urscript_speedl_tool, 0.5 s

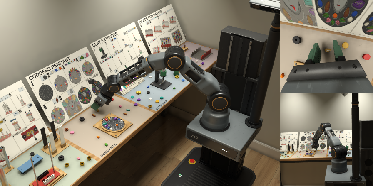R -238 1058 1458, -55 82 16, 28 0 96, 38. Base. Camera 1879, 0 56 83, 100 0 0

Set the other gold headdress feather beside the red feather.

speedl(in_tool([-0.018, 0.002, 0.023, -0.03, -0.02, 0.04]), a=5)
rq_move(174)
set_base([0.000, 0.000, 0.000])
